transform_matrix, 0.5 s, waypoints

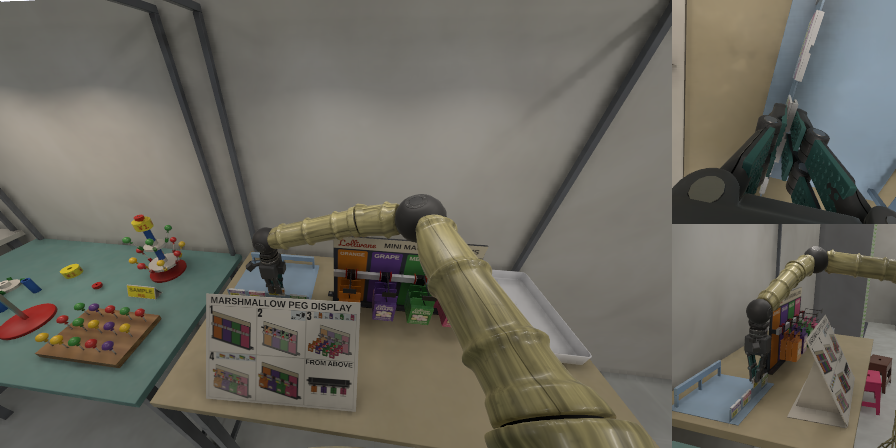R 727 230 80, 0 1 -100, 99 -12 0, 7. Base. Camera 139 0 760, 84 0 -55, 0 -100 0
matrix: 0.119 0.993 0.001 0.727 0.993 -0.119 0.006 0.230 0.006 0.001 -1.000 0.080; gripper: 0.007
base: 0.000 0.000 0.000

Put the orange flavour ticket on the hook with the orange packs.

matrix: 0.110 0.994 0.010 0.667 0.994 -0.110 0.004 0.138 0.005 0.010 -1.000 0.231; gripper: 0.005
